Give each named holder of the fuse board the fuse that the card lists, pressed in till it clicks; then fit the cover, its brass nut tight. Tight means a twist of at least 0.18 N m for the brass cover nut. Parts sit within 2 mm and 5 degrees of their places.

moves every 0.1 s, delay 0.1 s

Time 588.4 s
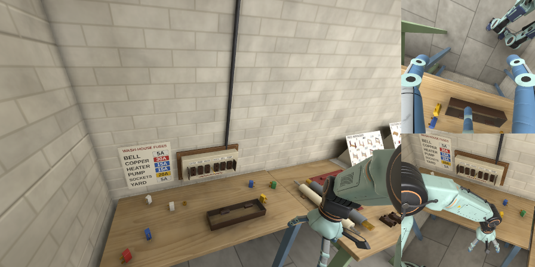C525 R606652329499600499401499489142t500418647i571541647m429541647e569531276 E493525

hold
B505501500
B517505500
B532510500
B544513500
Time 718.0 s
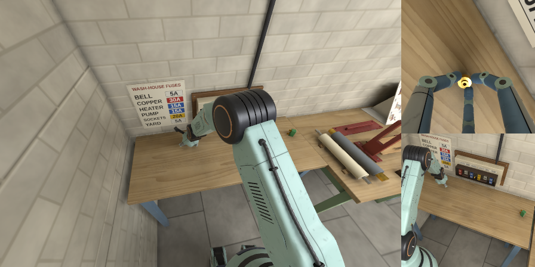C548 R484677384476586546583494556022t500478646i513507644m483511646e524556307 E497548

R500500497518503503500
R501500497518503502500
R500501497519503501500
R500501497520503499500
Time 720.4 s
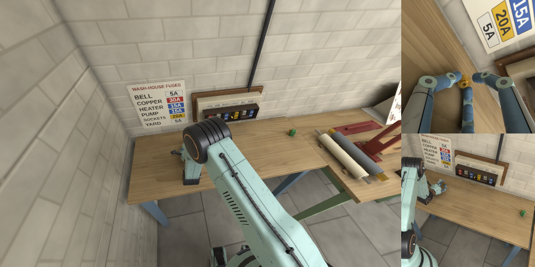C548 R484678382488524596584451523024t500478647i514509645m482510646e506578309 E497548

hold
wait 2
R500501499
R500501499501500500500
R500502499
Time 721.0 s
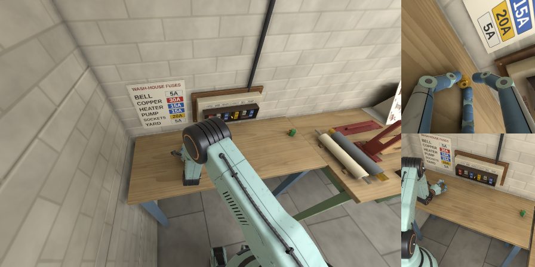C548 R484679382488524596584451523024t500478646i514509645m482510646e506578309 E497548

R500503499501500500500i500499500m505496498
R501503498i499499499m506495497
R501503497t500505499i497498499m506494497
R500502497501500499500t500505498m506493497
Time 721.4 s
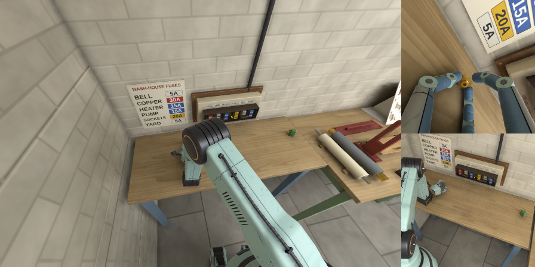C548 R484679382488523597585452522023t500479646i514508645m483511646e505579310 E497548

R500502498
hold
hold
R501501495502500499500
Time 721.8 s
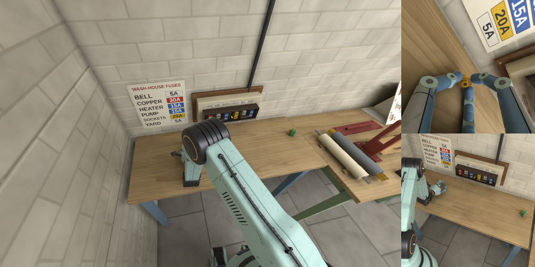C548 R484679381489523597585452522021t500479647i512507644m483511646e505579309 E497548

R501499492503500499500t500503499m504494498
R501499490t500501499m501498499
R501500488t500499500i501501500m499501500
R502500488501500500500t500497500i503502500m497502500
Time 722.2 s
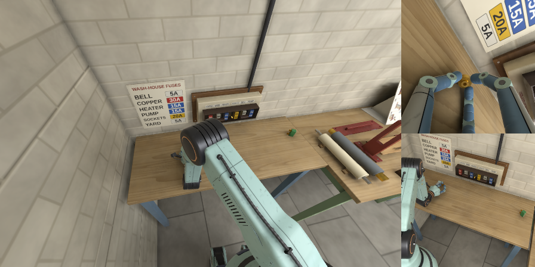C548 R484678378489521597585451521021t500478647i512507644m483511646e504579309 E497548

R502500489t500495500i505503500m496502500
R502499489t500491500i511506502m492504500
R501499489t500491500i511506502m493502500
R501498490t500492500i509505502
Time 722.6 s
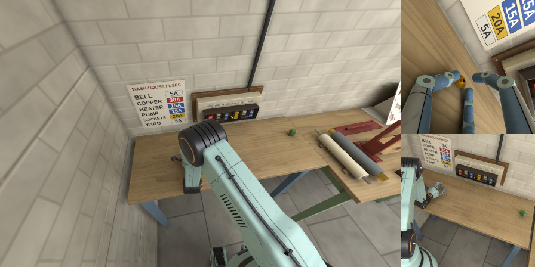C548 R485678374489521597585451520028t500475647i515509644m480513646e503579308 E497548

R500496492499500499500m498500500
R500497495
R500499498500500500500t500502500
Rt500504500
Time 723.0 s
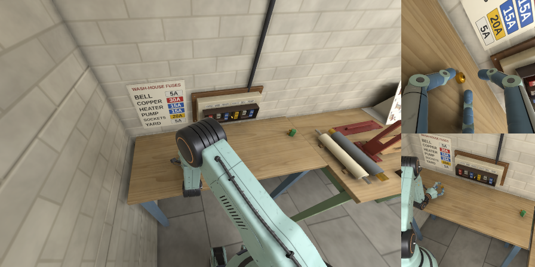C548 R485677370489522597584451521046t500466647i525514646m474515646e502576306 E497548

hold
R501500501t500504500i499500501m502499500
R500499502496500498500t500503499i496498499m504497499
R499499504491501497500t500501500i501500500m500499500
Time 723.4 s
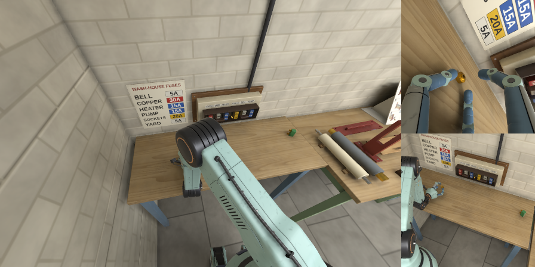C548 R485677370489522597585451521043t500470647i525515646m474515646e502577306 E497548

R499498506487502496500t500504499i496498499m504498499
R499497508483502495500t500499501i501501501m499501501
R500496509480502496500t500502499i496498499m504498499
R500497508480501497500t500499501i502501501m499501501
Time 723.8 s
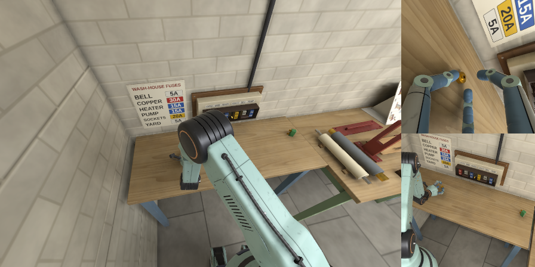C548 R485677372493539592582450528037t500473646i523513646m477513646e505567304 E497548

R499497508480500499500
R499497508481499501500i502501501m498501501
R500497506485499502500
R499498504491499502500
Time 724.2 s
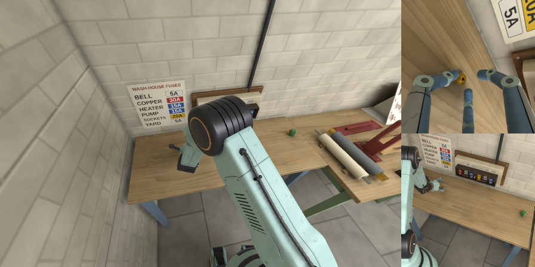C548 R485676375494564577582459541039t500472647i524514647m477514647e512556302 E497548

R500499502495499501500
R500499501
hold
hold
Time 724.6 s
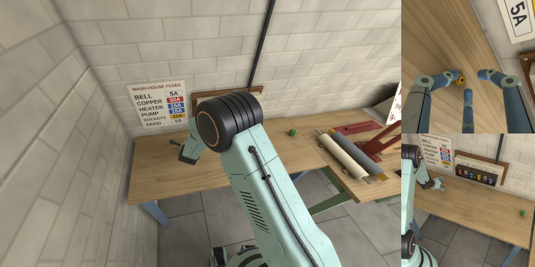C548 R485676376492570571582464545040t500472647i524514647m476514647e515554301 E497548

R500501501501497500500t500502500i499499500m501499500
R500501502501494500500
R500502503500490500500
R500502504500487500500
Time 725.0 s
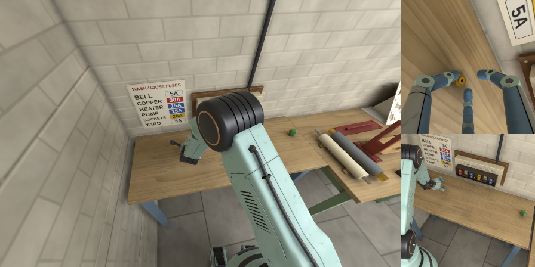C548 R485676377489570571580464548038t500474647i523514647m477513647e516554302 E497548

R501503503500488500500i499500500
R501504502499490500500
R500506502499494500500
R500507501
